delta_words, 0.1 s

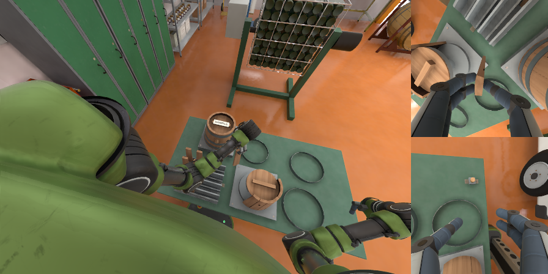R 693 739 -11, 11 94 -33, -26 -30 -92, 59, tips 0 -39 145, 12 37 146, -12 37 146. L 201 754 354, 12 97 -23, -36 26 90, 8, tips 0 13 145, 12 -13 146, -12 -12 147. Base. Camera 1004, 0 86 51, 100 0 0

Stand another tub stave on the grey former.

R right 0 open 1t500500500i500500500m500500500 L right 58 down 9 near 1 ccw 19 close 8t500489495i500509496m500510496 B500500500
